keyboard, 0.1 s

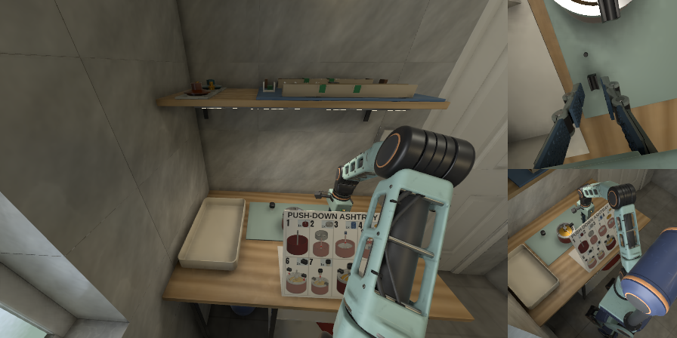R 341 621 516, -1 100 0, 6 0 100, 30. Base. Camera 687, 0 52 86, 100 0 0

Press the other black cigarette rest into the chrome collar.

> f1
